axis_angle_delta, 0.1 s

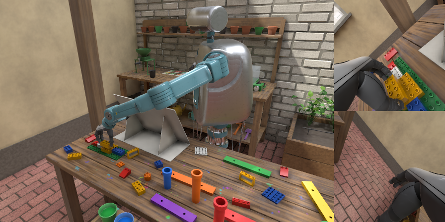R 98 -580 215, 1 0 -100, 97 -26 0, 96, tips 15 -12 123, 21 106 124, 4 106 125. L 619 263 61, 0 0 -100, -88 48 0, 57, tips 15 -11 125, 24 -83 125, 7 -83 125. Base. Camera 224 1212 654, 7 -92 -40, -100 -7 -2

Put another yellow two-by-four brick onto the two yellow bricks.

right thumb: 0.0 0.0 0.0
left position: 0.0 0.0 0.0; rotation: -0.02 0.02 1.00 0.3; gripper: 4.2; thumb: 0.4 -4.1 -1.1; index: -0.2 2.3 -0.4; middle: -0.1 2.1 -0.5
base: 0.0 0.0 0.0
